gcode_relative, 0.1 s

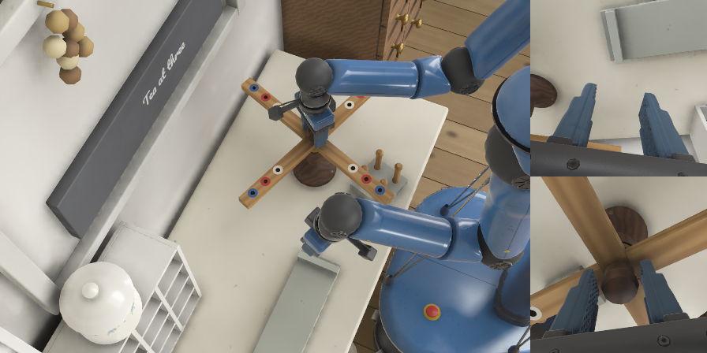R 485 45 836, 0 0 -100, 80 -61 0, 45. L 371 293 859, 23 -8 -97, 34 94 0, 46. Base. Camera 158 808 2239, 24 -39 -89, -90 -42 -6

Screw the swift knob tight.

T1 G91 G1 X0.0 Y0.1 Z-1.0 A0.0 B0.0 C5.6 S44.9
